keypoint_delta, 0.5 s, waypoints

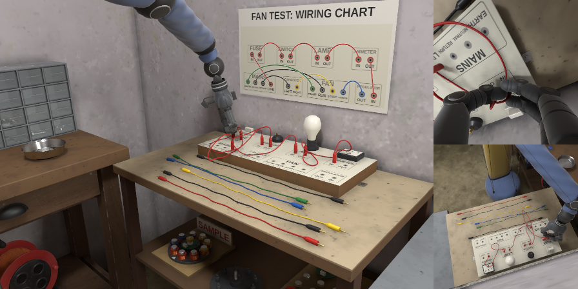R 45 430 1421, 24 97 4, -18 0 98, 0, tips 0 -9 158, 15 0 158, -15 10 159. Base. Camera 496, -1 32 95, 100 4 0

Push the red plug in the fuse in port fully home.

R498499499501501501501500501t500515490i500490494m500488494 B500500500
